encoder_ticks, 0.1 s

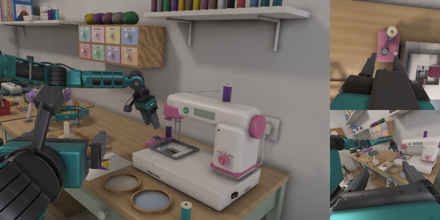R joints 24 20 0 107 -73 88 -48, 413 -98 305, -4 100 -7, 100 3 -2, 94. L joints 52 63 -46 61 -121 70 -148, 533 604 120, 32 26 -91, 62 -79 0, 50. Torso joints 178. Camera 556 -526 470, 2 97 -25, 100 -1 4
2324,2275,2047,3268,1222,3052,1498,94,2643,2765,1525,2745,667,2839,367,50,178

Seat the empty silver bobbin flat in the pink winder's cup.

2325,2275,2047,3268,1222,3052,1499,94,2614,2829,1551,2871,686,2890,425,50,178
